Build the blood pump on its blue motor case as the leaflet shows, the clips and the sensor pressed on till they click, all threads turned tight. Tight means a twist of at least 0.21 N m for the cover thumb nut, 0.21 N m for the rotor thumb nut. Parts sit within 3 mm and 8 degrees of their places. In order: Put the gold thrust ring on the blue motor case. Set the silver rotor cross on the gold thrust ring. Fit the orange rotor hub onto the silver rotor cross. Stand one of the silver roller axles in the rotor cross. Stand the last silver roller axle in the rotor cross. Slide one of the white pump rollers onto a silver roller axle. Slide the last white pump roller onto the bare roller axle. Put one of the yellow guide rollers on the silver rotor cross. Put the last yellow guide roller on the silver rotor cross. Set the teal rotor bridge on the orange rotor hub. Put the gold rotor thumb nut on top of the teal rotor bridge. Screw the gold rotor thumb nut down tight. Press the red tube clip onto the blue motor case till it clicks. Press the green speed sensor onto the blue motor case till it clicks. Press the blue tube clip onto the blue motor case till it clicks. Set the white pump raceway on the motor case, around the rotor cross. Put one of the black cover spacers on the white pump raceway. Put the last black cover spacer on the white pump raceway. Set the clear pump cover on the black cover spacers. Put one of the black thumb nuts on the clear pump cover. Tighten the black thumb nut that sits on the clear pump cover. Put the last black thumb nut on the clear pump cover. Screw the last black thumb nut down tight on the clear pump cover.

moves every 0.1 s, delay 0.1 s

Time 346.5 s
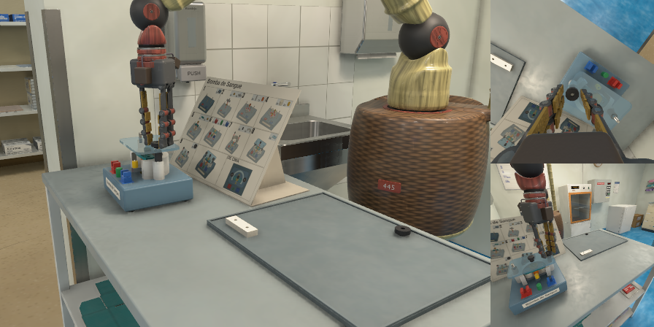C516 R447555513500600500405500532037e536437542

R502498500500441500500
R502498500500441501500
R502498500500441501500
R502498500500441500500
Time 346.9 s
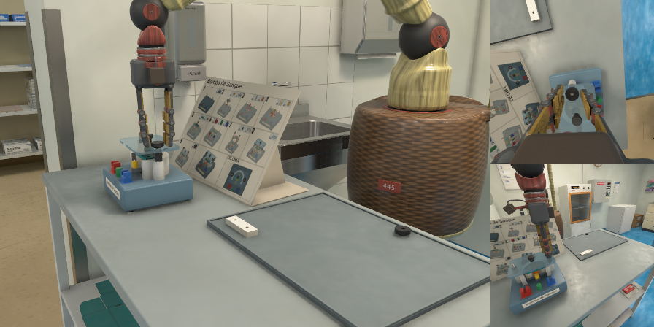C516 R447555513500600500412500452037e536437542

R502498500500441500500
R501498500500441500500
R502498501500445500500
R502498501500464500500
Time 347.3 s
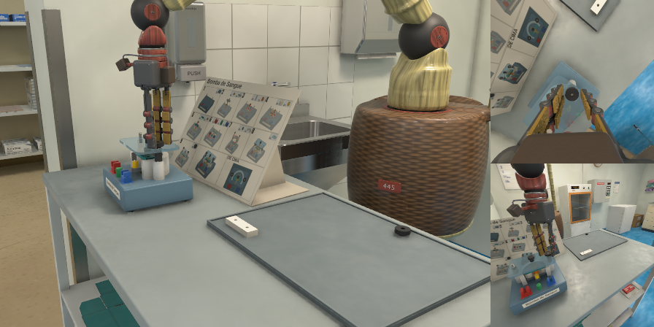C516 R447555513499600500477500403037e537437542

R502498500500485500500
hold
R502498500500500500480
hold
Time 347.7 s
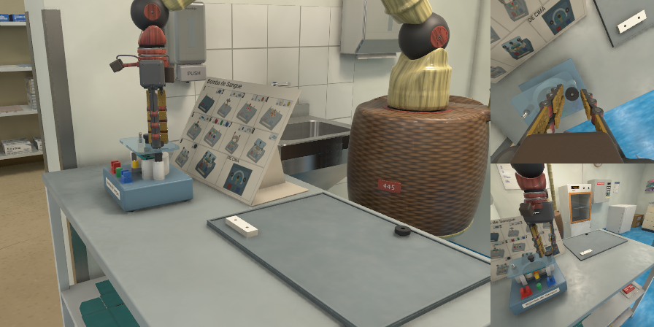C516 R447555513500600500510500400037e537437542

hold
hold
hold
hold
hold
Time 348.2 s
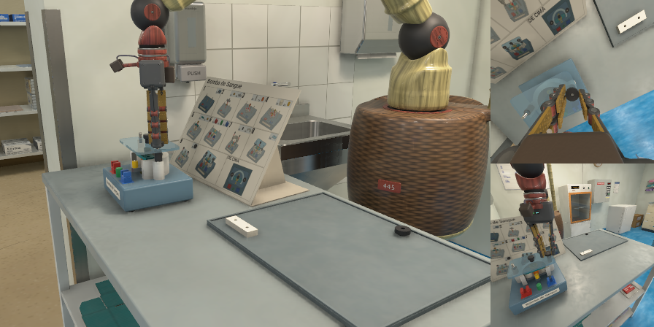C516 R447555513500600500509500400028e537437542

hold
R501498500500504500500
R501498500500523500500
R501498500500545501500
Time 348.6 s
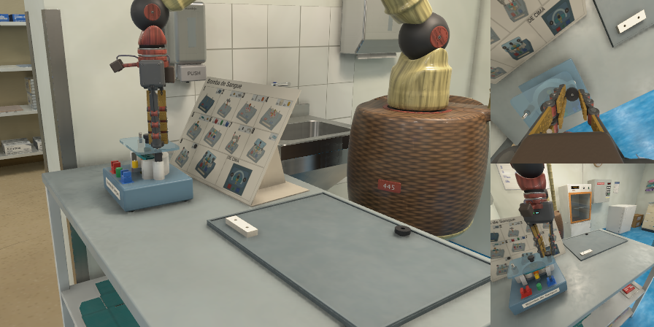C516 R447556513500600500508500400027e536437542

R501498500500557501500
R501498500500559500500
R501498501500559500500
R501498501500559500500
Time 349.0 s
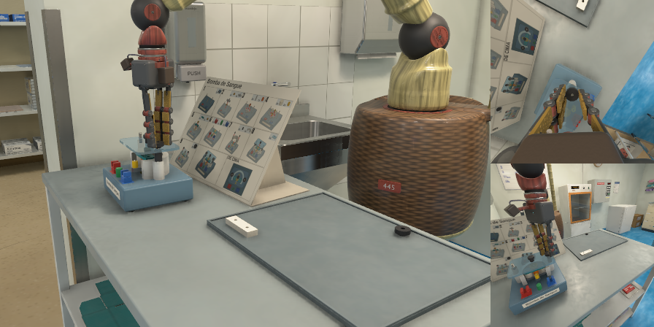C516 R447556513500600500450500414027e536437542

R501498501500559500500
R501498501500559501500
R502498501500559500500
R502498501500559500500
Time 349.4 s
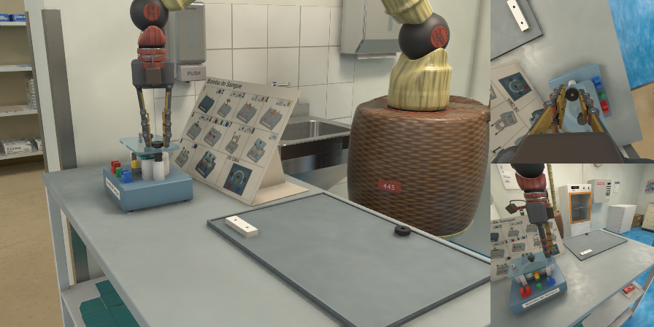C516 R447556513500600500401500489027e536437542

R502498501500559500500
R502498501500559500500
R502498501500559500500
R502498501500560500500
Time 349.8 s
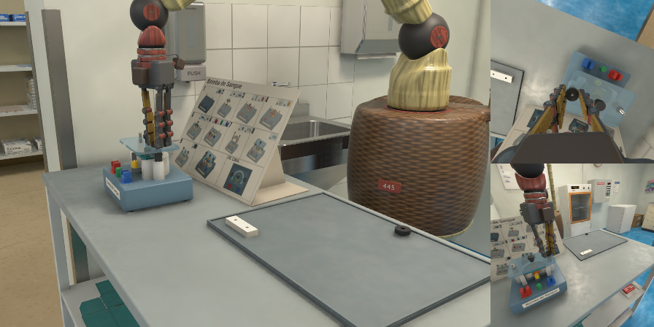C516 R447556513500600500425500566027e536437542

R503498501500560500500
R503498501500559500500
R503498501500559500500
R503498501500559500500
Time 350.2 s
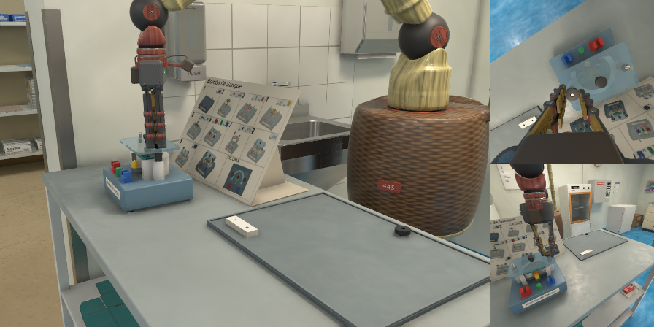C516 R447556514500600500500500600027e536437542

R503498500500559500500
R503498500500559500500
R503498500500559501500
R503498500500559501500
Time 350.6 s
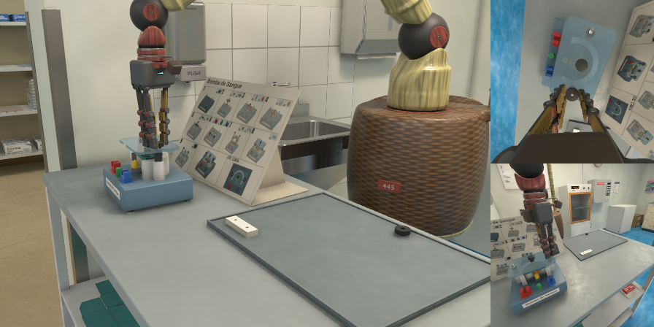C516 R447556514500600500574500568027e536437542

R502497500500559500500
R502497500500559500500
R502497500500559500500
R502497499500560500500
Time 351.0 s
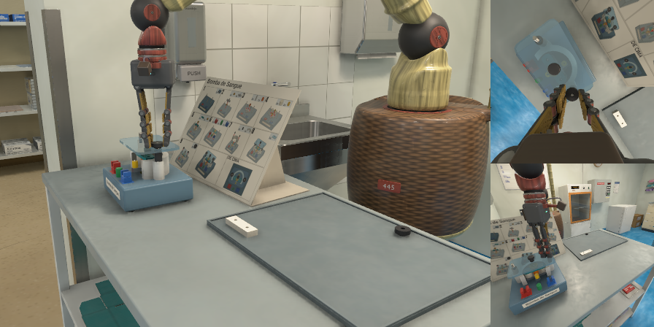C516 R447556514500600500600500491027e537437542

R502497499500560500500
R502497499500555501500
R501497500500536501500
hold
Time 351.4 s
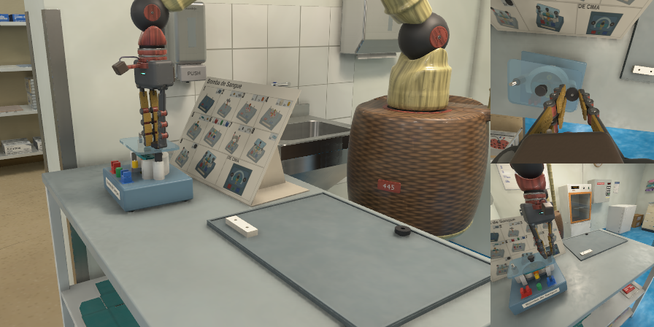C516 R447556514500600500561500421027e537437542

R501497500
R501497500500500500500
hold
R501497500500500500510
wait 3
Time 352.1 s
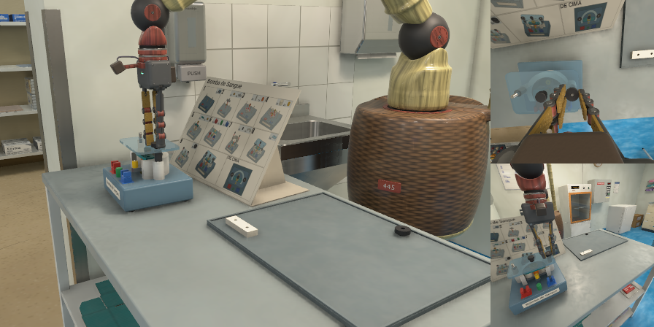C516 R447556514500600500550500414027e537437542

hold
hold
hold
hold
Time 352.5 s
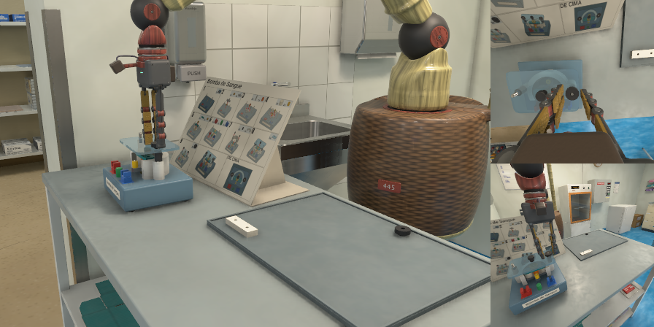C516 R447555513500600500550500414037e536437542

R502499500500496500500
R502498500500477500500
R502498500500456500500
R502498501500443500500
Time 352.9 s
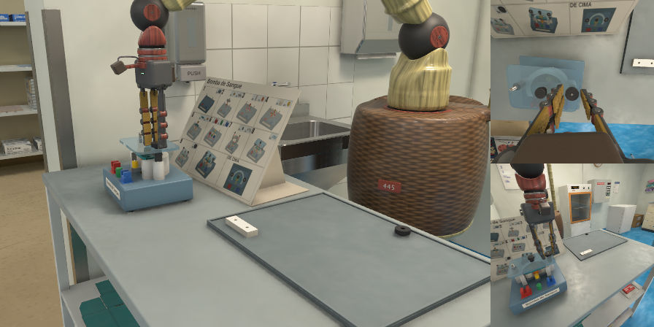C516 R447556513500600500567500426037e536437542

R502498501500441500500
R502498501500441500500
R502498500500441500500
R502498500500441500500
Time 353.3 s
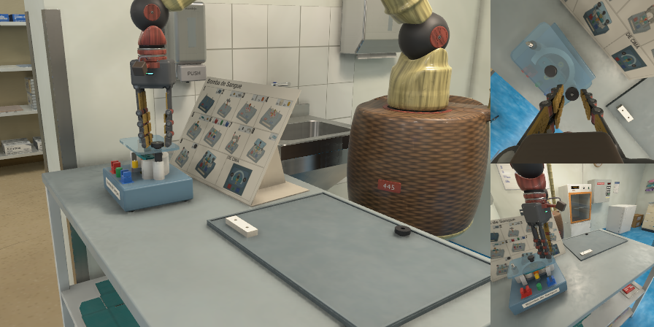C516 R447556514500600500600500499037e536437542

R502498500500441500500
R501498501500441500500
R501498501500441500500
R501498501500441500500
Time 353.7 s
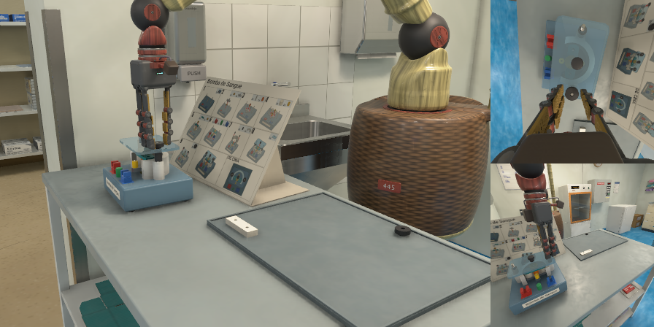C516 R447556514500600500568500574037e536437542

R502498500500441500500
R502498500500441500500
R502498500500441500500
R501498500500441500500
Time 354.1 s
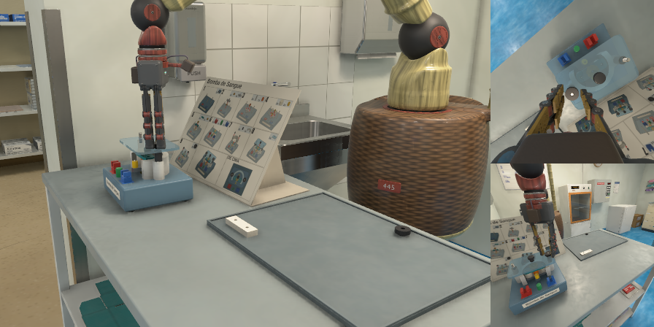C516 R447556514500600500491500600037e537437542

R501498500500441500500
R501498500500441500500
R502498501500441500500
R502498501500441500500
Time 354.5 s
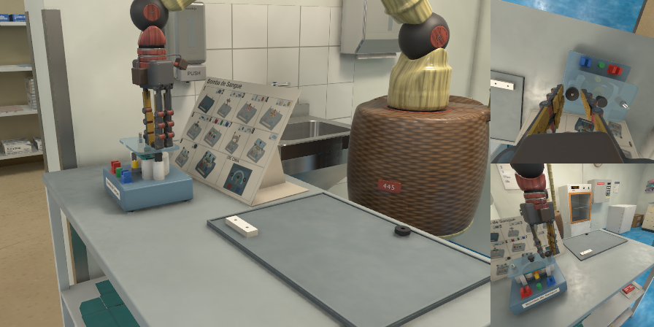C516 R447556513500600500420500560037e536437542

R502498500500441500500
R501498500500440500500
R501498500500440500500
R502498500500441501500
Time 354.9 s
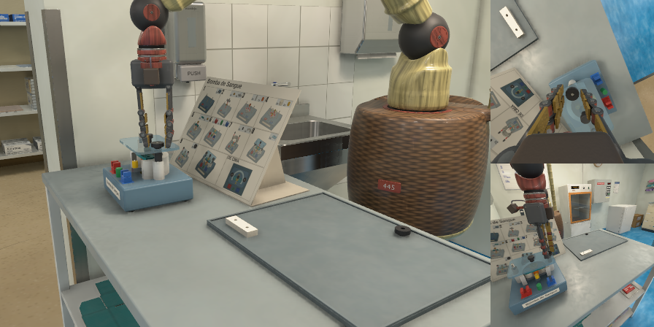C516 R447556514500600500402500480037e536437542

R502498500500441501500
R502497500500441500500
R502497500500441500500
R502498500500441500500
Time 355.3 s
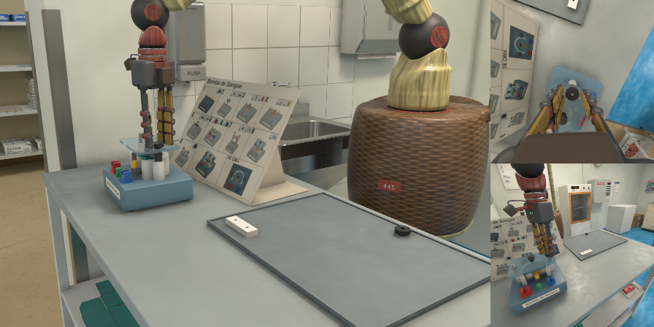C516 R447555513500600500449500414037e537437542

R502499500500445500500
R502498500500464500500
hold
hold
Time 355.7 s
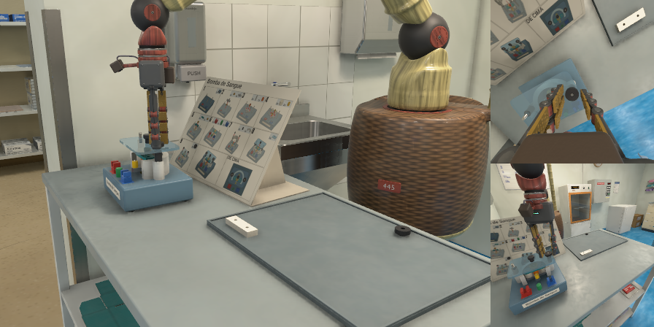C516 R447556513500600500509500400037e537437542

R501498501500500500480
hold
hold
R502498500
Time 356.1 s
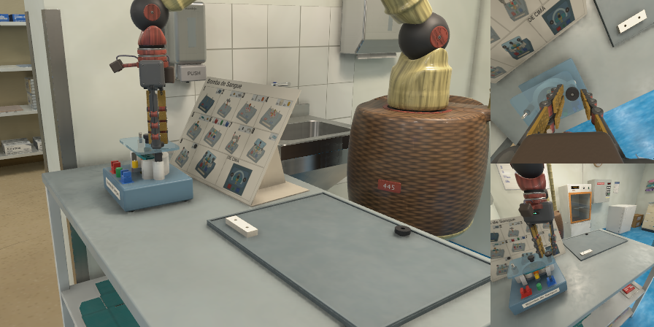C516 R447556514500600500509500400037e536437542

hold
hold
hold
hold
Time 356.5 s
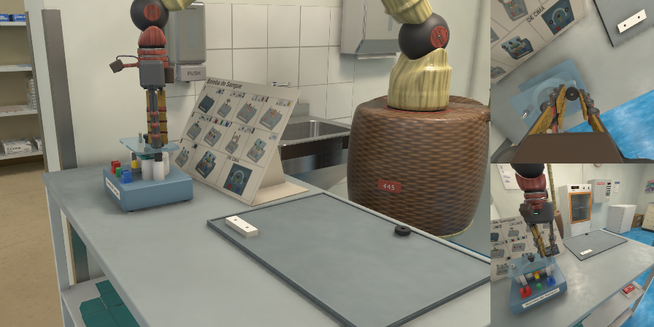C516 R447556513500600500509500400027e537437542

R502498501500504500500
R502498501500523500500
R502498501500545500500
R502498501500557500500
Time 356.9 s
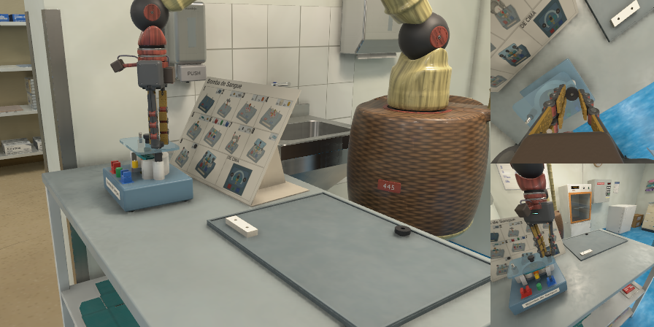C516 R447556513500600500489500401027e537437542

R502498501500559500500
R502498501500559500500
R502498501500560500500
R502498501500560500500
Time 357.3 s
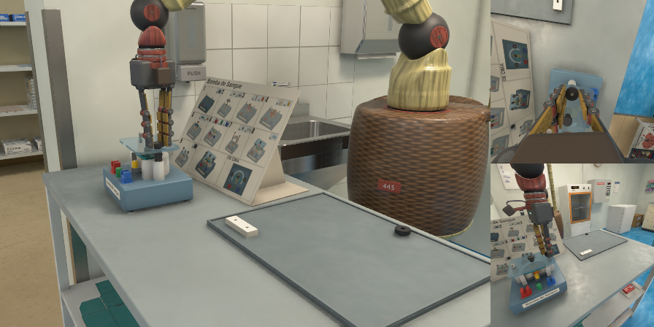C516 R447556513500600500426500433027e537437542

R502498501500560500500
R502498501500559500500
R502498500500559500500
R502498500500559500500
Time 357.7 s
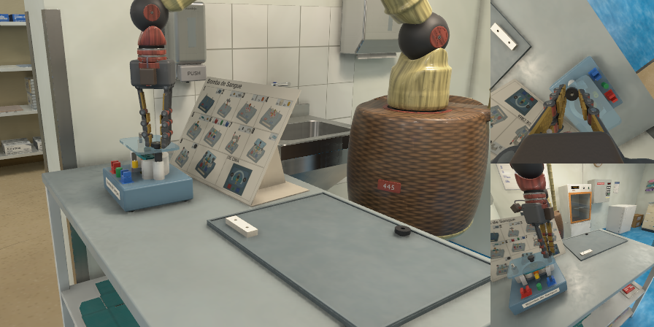C516 R447556514500600500402500521027e536437542

R502498500500559500500
R502498500500559500500
R502498500500559500500
R502498500500559500500
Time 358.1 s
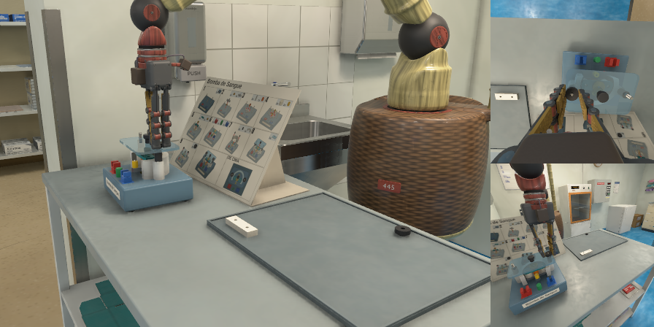C516 R447556514500600500450500586027e536437542

R502498500500560500500
R502498500500560500500
R502498500500559500500
R502498500500559500500
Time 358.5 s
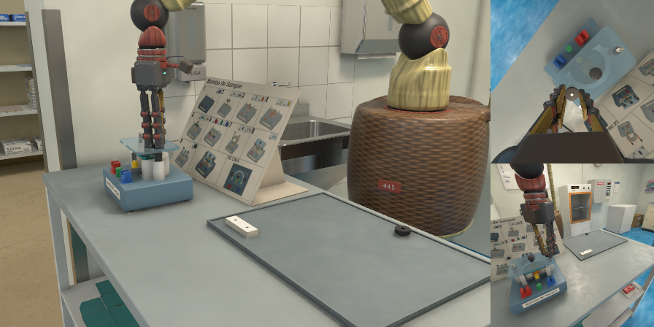C516 R447556514500600500531500595027e536437542

R502498500500559500500
R502498500500559500500
R502498500500559500500
R502498500500559500500
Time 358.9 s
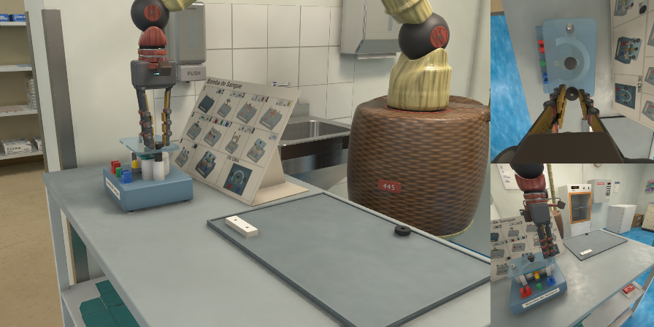C516 R447556514500600500591500542027e536437542

R502498500500559500500
R501498500500559500500
R501498500500559500500
R501498500500560500500
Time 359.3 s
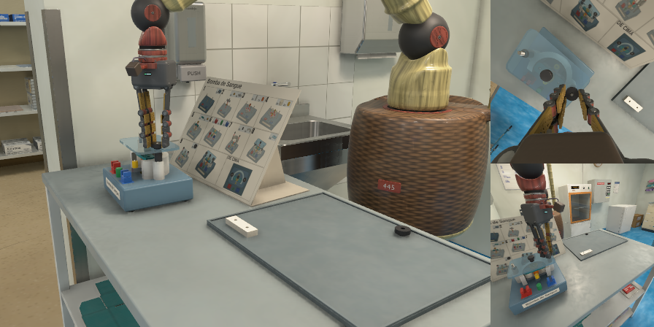C516 R447556513500600500592500461027e537437542

R502498500500556500500
R502498501500536500500
R502497501500514500500
hold
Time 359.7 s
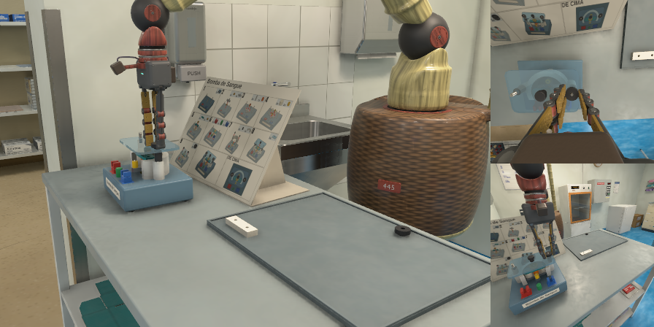C516 R447556513499600500551500414027e537437542

R502497501500500500500
R502497501500500500510
hold
hold
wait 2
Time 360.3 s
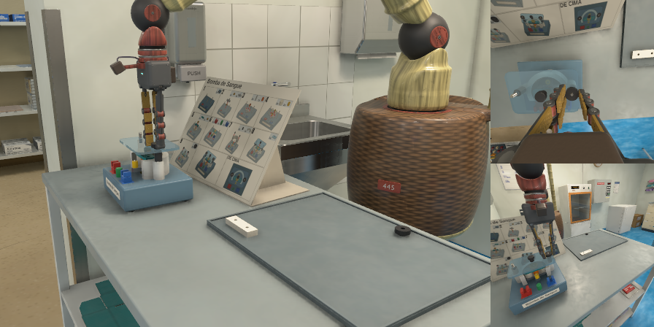C516 R447556513500600500550500414029e537437542

hold
R501499499500496500500
R501499499500477500500
R502498500500456500500
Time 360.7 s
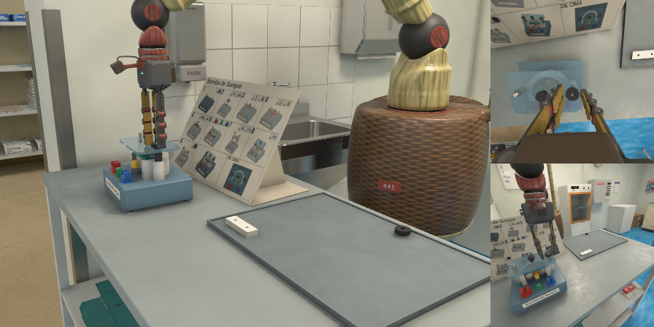C516 R447556514500600500551500414037e537437542

R502498501500444500500
R502498501500441500500
R502498501500441500500
R502498500500441500500
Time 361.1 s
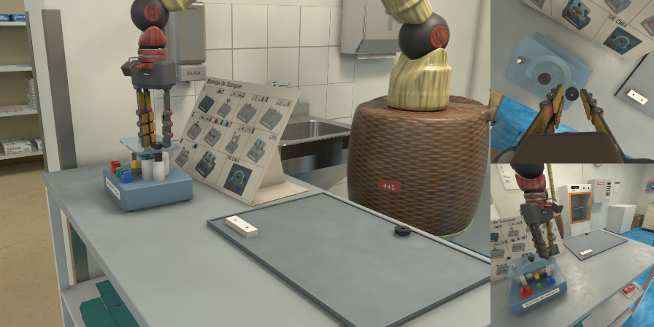C516 R447556514500600500595500468037e536437542

R502498500500441500500
R501498500500441500500
R501498501500441500500
R501498501500441500500
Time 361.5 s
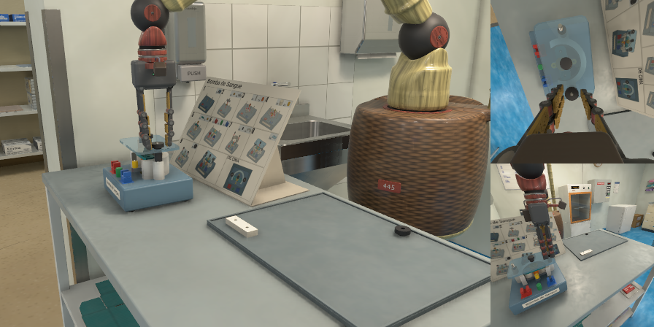C516 R447556513500600500587500549037e536437542

R502498501500441500500
R502498500500441500500
R502498500500441500500
R501498500500444500500
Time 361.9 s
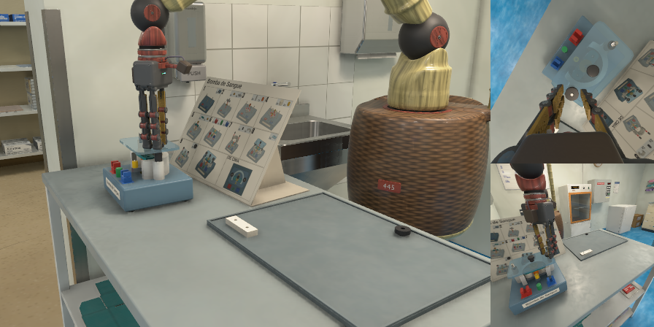C516 R447556514500600500532500595037e536437542

R501498500500464500500
R501498500500485500500
hold
R502498501500500500480
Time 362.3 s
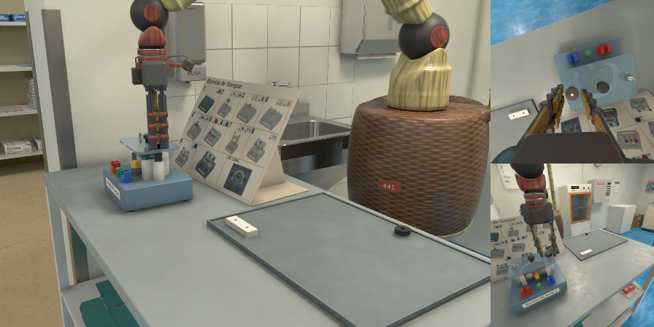C516 R447556514500600500469500595037e536438542

hold
hold
hold
hold
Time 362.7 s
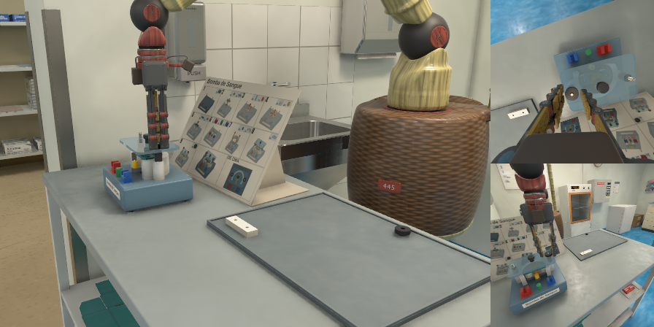C516 R447556514500600500469500595037e536438542

hold
hold
hold
R501497500500504501500
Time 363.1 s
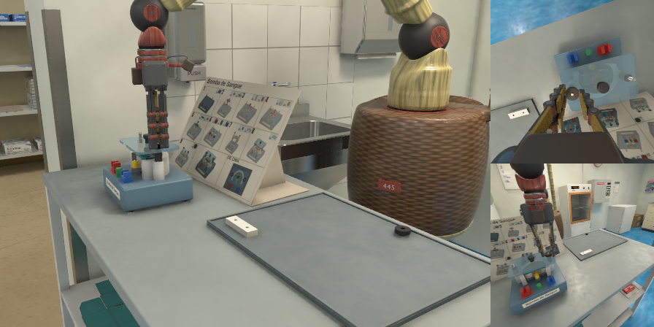C516 R447556514500600500469500595027e536438542

R501497500500523501500
R501497501500544500500
R502497501500556500500
R502497501500559500500
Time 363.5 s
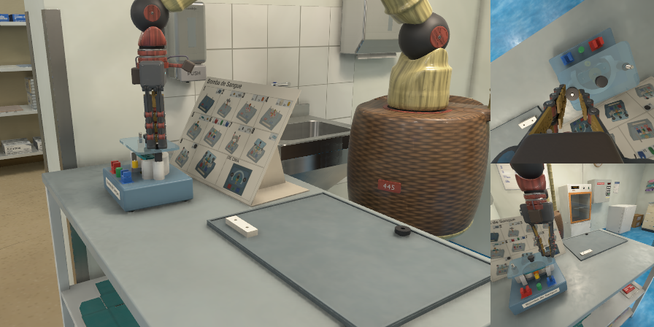C516 R447556513500600500499500600027e536438542

R502497501500559501500
R502497501500559501500
R502497501500558500500
R502497501500559500500
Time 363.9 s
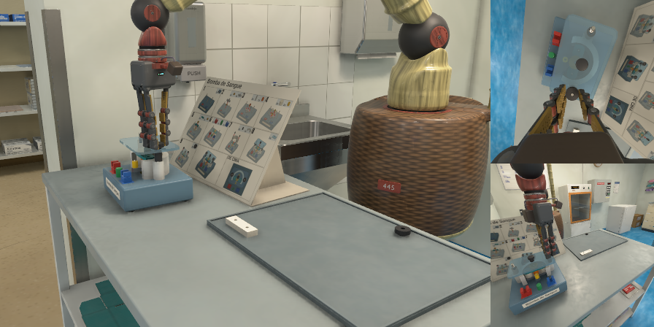C516 R447556513500600500573500568027e537437542

R502497501500559500500
R502497501500559500500
R502497501500558500500
R502497500500555500500
